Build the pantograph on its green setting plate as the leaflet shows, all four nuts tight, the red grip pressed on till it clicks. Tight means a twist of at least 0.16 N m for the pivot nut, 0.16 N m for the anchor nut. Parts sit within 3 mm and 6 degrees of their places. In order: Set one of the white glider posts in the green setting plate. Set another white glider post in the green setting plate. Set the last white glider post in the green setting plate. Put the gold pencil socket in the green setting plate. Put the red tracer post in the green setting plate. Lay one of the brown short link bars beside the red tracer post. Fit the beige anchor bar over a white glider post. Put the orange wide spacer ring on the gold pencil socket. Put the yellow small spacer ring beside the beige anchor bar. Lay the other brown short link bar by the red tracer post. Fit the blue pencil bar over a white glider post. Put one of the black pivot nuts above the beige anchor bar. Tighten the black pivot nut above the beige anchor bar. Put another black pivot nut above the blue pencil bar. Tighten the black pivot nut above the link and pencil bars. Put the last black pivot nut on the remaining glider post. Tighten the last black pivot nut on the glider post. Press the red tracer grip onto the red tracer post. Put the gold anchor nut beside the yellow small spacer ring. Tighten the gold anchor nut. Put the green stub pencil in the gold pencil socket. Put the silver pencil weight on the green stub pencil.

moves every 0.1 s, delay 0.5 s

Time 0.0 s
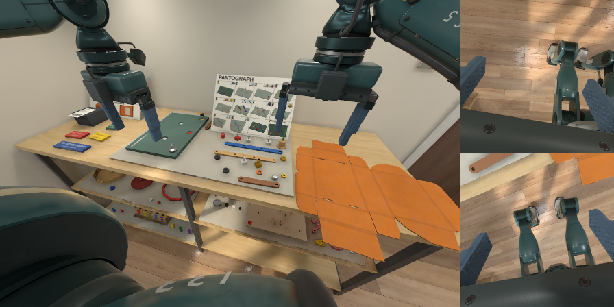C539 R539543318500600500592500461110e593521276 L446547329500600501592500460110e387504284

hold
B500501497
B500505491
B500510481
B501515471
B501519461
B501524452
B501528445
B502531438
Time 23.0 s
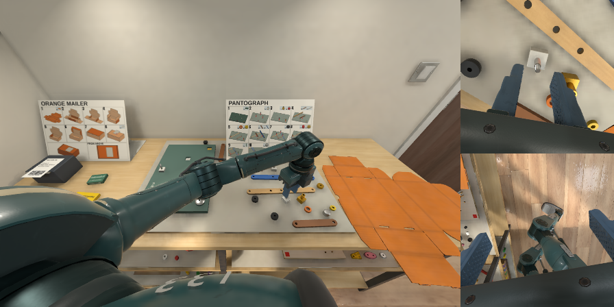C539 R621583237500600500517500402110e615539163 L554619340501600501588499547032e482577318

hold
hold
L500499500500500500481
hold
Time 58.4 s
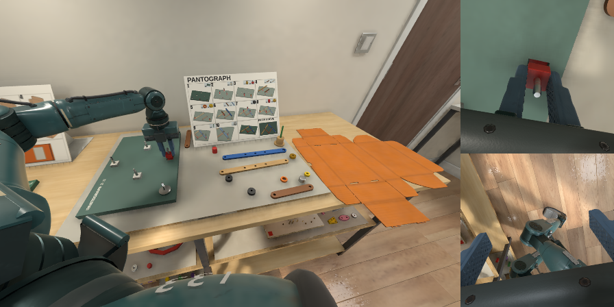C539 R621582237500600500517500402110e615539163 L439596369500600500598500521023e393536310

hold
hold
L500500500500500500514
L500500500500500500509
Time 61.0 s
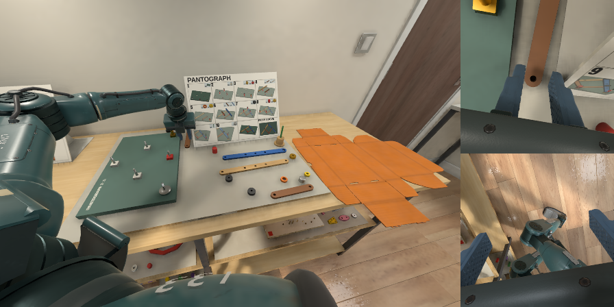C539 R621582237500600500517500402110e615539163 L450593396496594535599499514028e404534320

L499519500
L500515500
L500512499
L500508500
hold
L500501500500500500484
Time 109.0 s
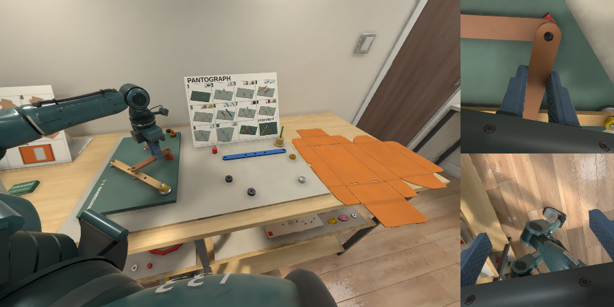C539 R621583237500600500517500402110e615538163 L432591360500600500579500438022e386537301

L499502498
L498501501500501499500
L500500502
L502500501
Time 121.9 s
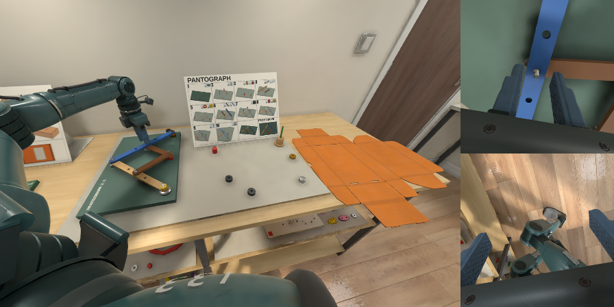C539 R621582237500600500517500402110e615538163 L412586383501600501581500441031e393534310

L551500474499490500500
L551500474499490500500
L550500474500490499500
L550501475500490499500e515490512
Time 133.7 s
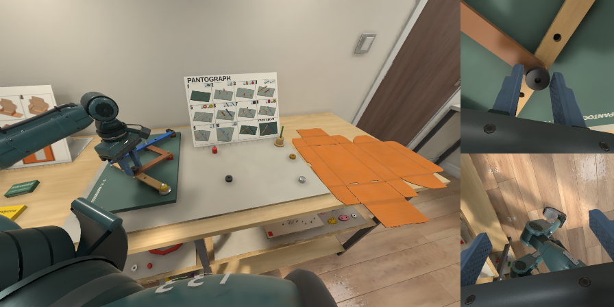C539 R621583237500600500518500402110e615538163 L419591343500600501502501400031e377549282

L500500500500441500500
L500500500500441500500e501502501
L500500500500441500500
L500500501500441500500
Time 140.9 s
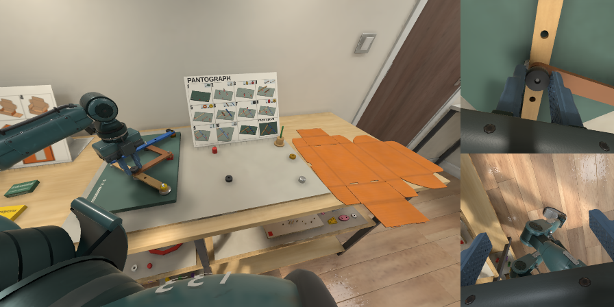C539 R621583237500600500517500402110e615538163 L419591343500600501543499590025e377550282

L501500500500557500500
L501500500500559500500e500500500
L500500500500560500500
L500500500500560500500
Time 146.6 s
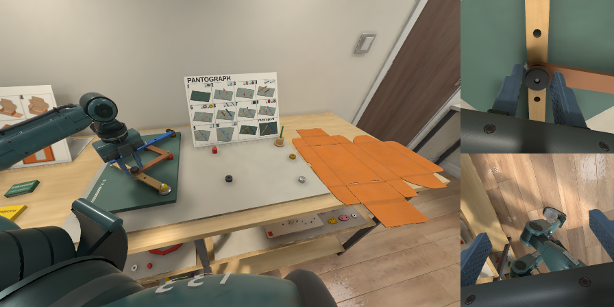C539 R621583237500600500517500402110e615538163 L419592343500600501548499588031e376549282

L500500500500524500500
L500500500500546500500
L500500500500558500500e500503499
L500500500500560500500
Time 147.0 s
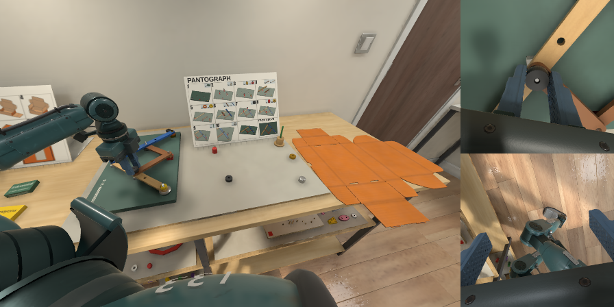C539 R621583237500600500517500402110e615538163 L419592343499600501508499600025e377549282

L500500500500561500500
L500500500500561500500
L500500500500560501500e501500502
L500500500500560501500
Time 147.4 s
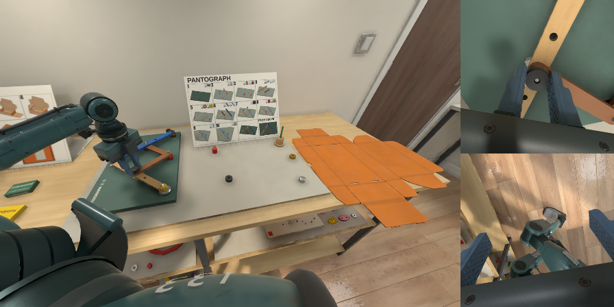C539 R621583237500600500517500402110e615538163 L419592343500600502549499587025e376549282

L500500500500561501500
L499500500500561500500
L499500500500560500500e501503501
L499500500500560501500
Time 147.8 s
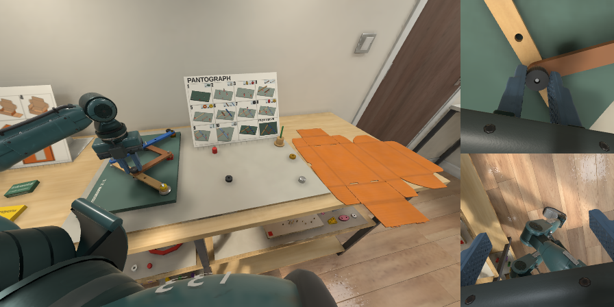C539 R621583237500600500517500402110e615538163 L419592343501600502598498518025e376549282

L500500500501560501500
L500500499501561501500
L500500500500561500500
L499500500500560500500e500500500
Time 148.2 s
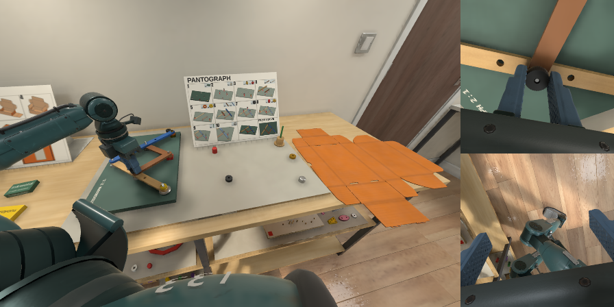C539 R620582237500600500517500402110e615538163 L419592344502600501577499436025e376549282

L499500500500560500500
L499500500501561500500
L499500500501561501500e501502501
L499501500501560501500
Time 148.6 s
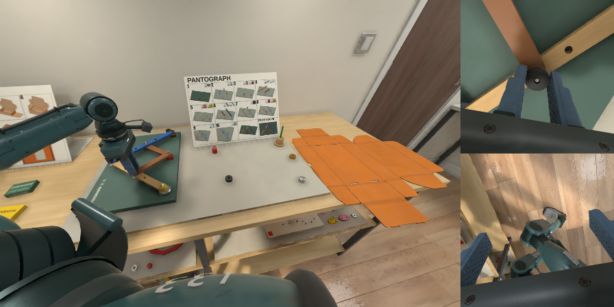C539 R621582237500600500517500402110e615538163 L419592343501600501500501400025e376548282

L499501501501561501500
L500501500500558500500
L500500499499538500500
hold
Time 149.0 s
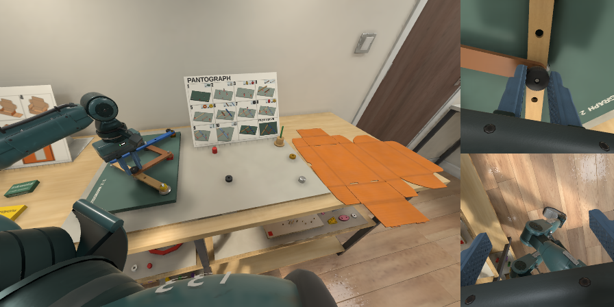C539 R620583237500600500517500402110e615538163 L419592343501600500424501435025e376549282

L499500500
hold
L500500500501501501514
L500500500501501501509
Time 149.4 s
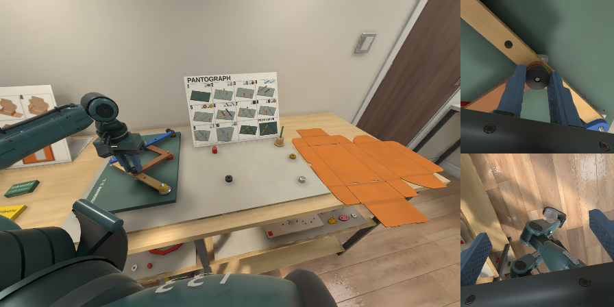C539 R620582237500600500517500402110e615538163 L419592343500600500400500510025e376548282

L499500500500501500500
hold
L500499500500499500500
L501491501499494500500
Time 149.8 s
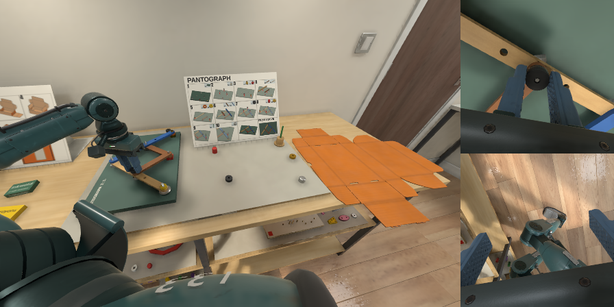C539 R620582237500600500517500402110e615538163 L419592343500600500401500515025e376548282

L501483504498486500500
L501481513496475500500
L501485522495466500500
L501490530494462499500
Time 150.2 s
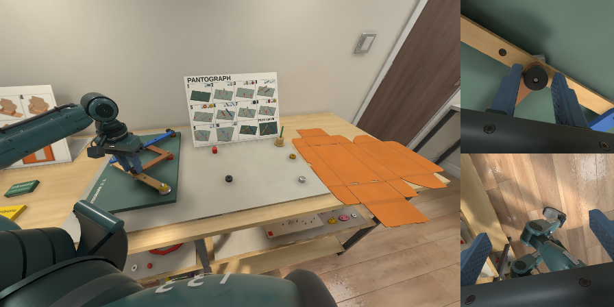C539 R621582237500600500517500402110e615538163 L419592343500600500401500516034e376548282

L501495534494461498500
L502498536495461497500
L503499537496461497500e517480524
L503499537496462496500
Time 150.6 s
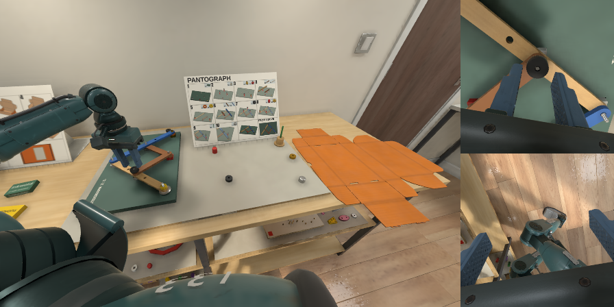C539 R621582237500600500517500402110e615538163 L419585347501600496401500489034e379543289

L502499538497462496500
L502501537498461495500
L503500538499461495500
L503499539499461495500
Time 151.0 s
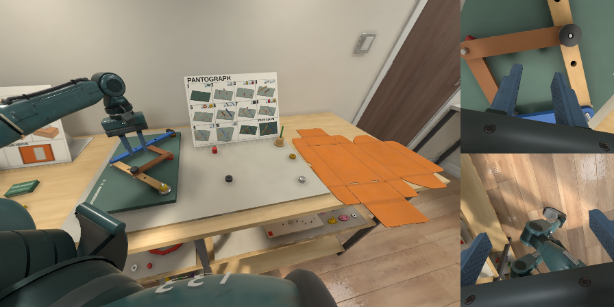C539 R621582237500600500517500402110e615538163 L420583361509599490422501438034e385536300

L502500540500462495500
L501500540501462494500e516496515
L501500540502461494500
L501499540502461495500
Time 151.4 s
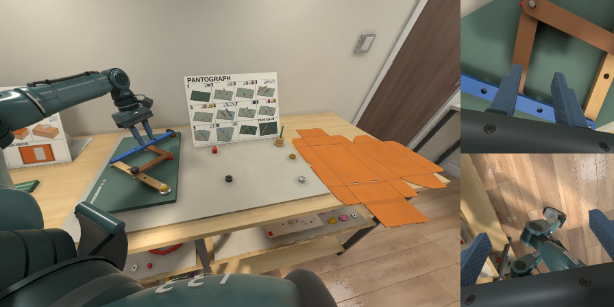C539 R621582237500600500517500402110e615538163 L421583377521598494467501405034e392531308

L500500541503461495500
L499500541504461496500
L499501541504461496500
L498504539505462497500e520501513
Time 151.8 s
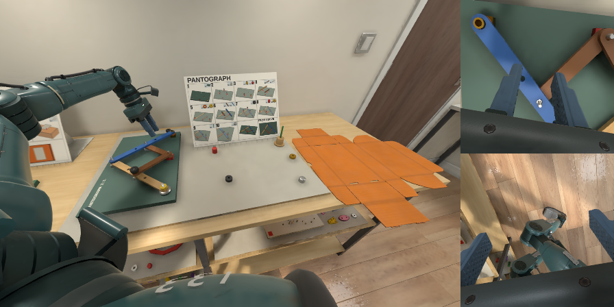C539 R621583237500600500517500402110e615538163 L422583393529595507523500403034e400530315

L497508537506462498500e519503512
L496513531506461498500
L496517524506461499500
L495518514506461500500e505504503
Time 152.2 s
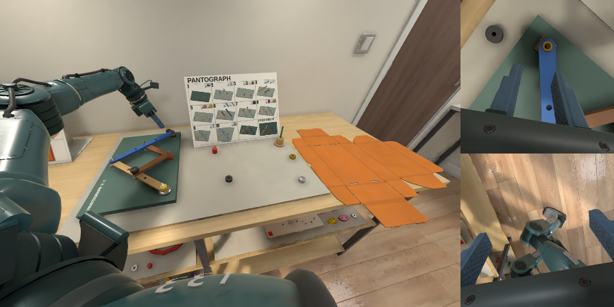C539 R621583237500600500517500402110e615538163 L422583410526593527572500430034e407531321

L496515507506464500500e502505502
L497509503504477500500
L499503501502491500500
hold
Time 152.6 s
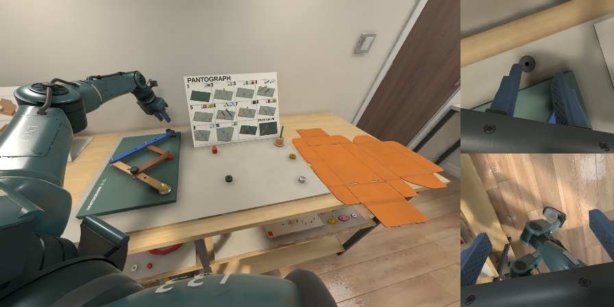C539 R621582237500600500517500402110e615538163 L420587424510589544598499479034e415532326

hold
L500509499
L500517499
L499520499
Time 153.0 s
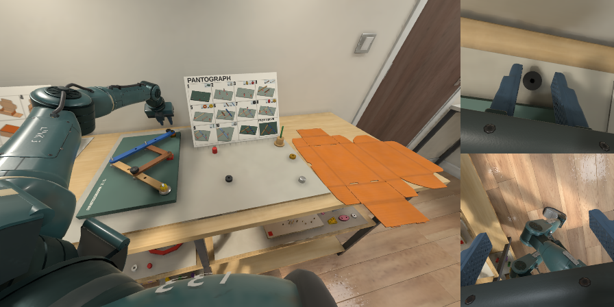C539 R621582237500600500517500402110e615538163 L419592428490586549598500520034e416534326

L499517499
L500512499
L500508499
hold
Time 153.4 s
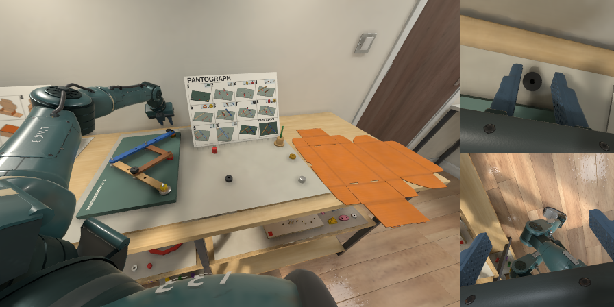C539 R621582237500600500517500402110e615538163 L419594427490586550598499521034e415535327

L500501500500500500481
hold
hold
hold
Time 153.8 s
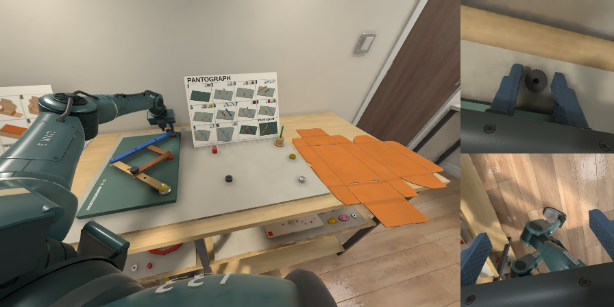C539 R621582237500600500517500402110e615538163 L419600427490586550598499521034e415537327

L500499499500499500500
L499490497500496500500
L497481491500492500500
L493477474499485500500e474488484
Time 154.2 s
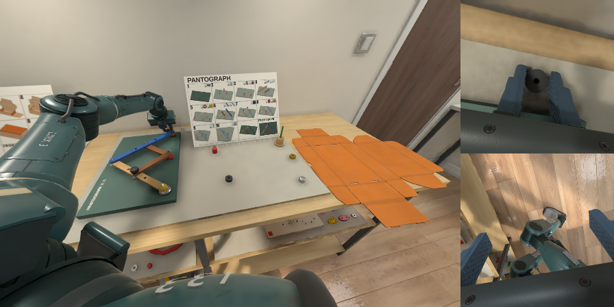C539 R621582237500600500517500402110e615538163 L419601427490586550598499521025e415537327

L490479458499479500500e463489475
L487481448500475500500
L488484445500475500500
L488487445500475500500
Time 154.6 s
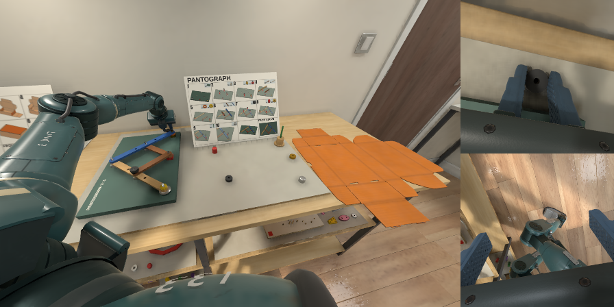C539 R621582237500600500517500402110e615538163 L419598426488586550597499524024e414535326

L488488447499475500500
L489490454499474500500
L492493465499476501500
L496496480499485501500
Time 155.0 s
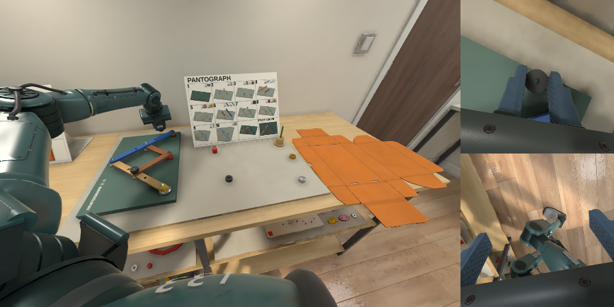C539 R621582237500600500517500402110e615538163 L414589409474586544585499552024e398531314

L498499492499494500500
hold
hold
L500504501
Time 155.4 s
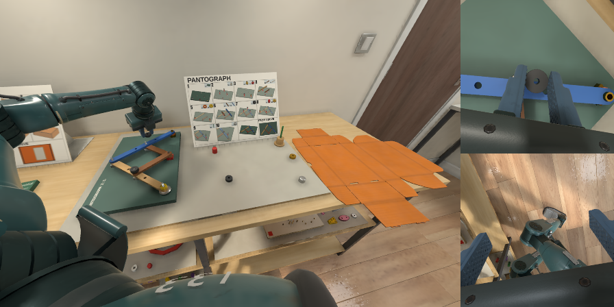C539 R621582237500600500517500402110e615538163 L410585388461586532561498579024e391533307

L501508501
L501509501
L500507500
L499505500
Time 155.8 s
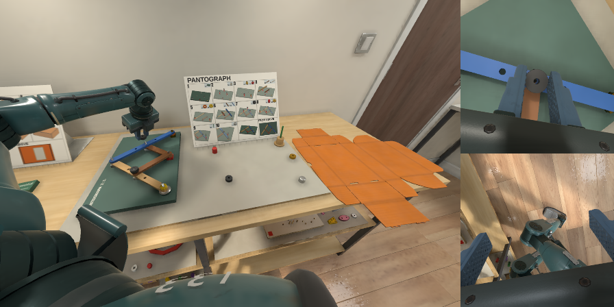C539 R621582237500600500517500402110e615538163 L409584385458586528554499584024e391533307

L500505500
L500505500
L500505500
L500504500
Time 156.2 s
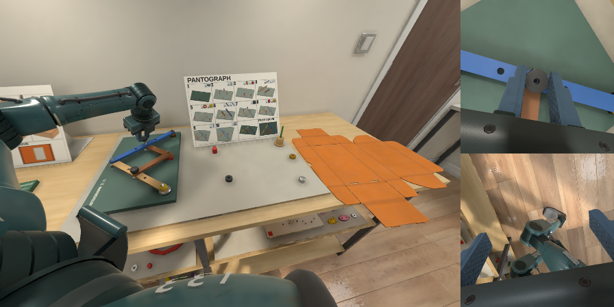C539 R621582237500600500517500402110e615538163 L410587385458586528554499584024e391533308

hold
hold
L500502500500500500515
L500502500500500500507
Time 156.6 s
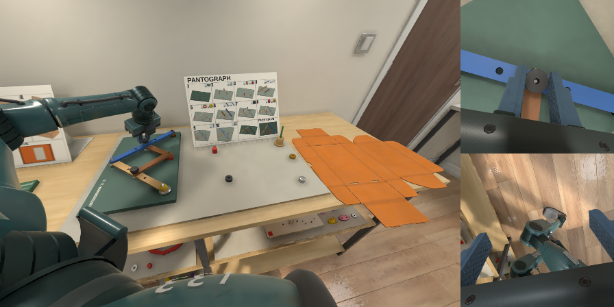C539 R621582237500600500517500402110e615538163 L409589385458586528554499584024e391534308

hold
hold
L500499500499500499500
L500501500496500494500
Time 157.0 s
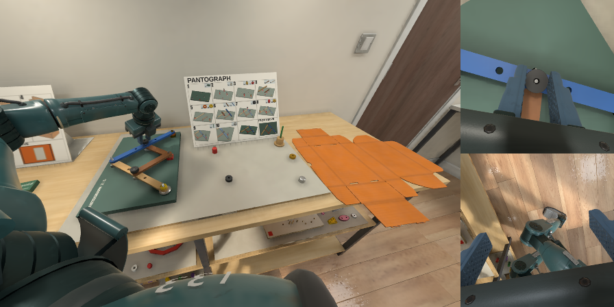C539 R621583237500600500517500402110e615538163 L409589385457586528554499584025e391534308

L501502500492500488500
L501502499490500485500
L502501499490500485500
L502502499490500485500
